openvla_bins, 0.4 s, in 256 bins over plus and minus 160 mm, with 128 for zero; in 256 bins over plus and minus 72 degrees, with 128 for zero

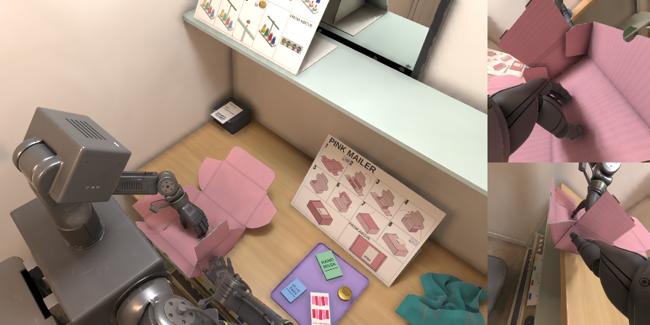R -73 375 1206, 0 64 77, -28 -74 61, 24, tips 47 87 63, 21 119 84, 3 129 86, -14 119 86, -33 103 72. L -174 233 1355, -1 67 74, -83 -42 37, 50, tips 13 -8 104, 18 -70 105, 4 -70 105, -10 -71 102, -23 -73 92. Base. Camera 2052, 0 -64 -77

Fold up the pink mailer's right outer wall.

128 128 128 128 128 128 81 128 128 128 129 129 126 128 129 128 128 128 128 128 128 128 128 128 128 128 128 128 182 128 128 128 128 128 128 128 127 128 128 128 128 128 128 128 128 128 128
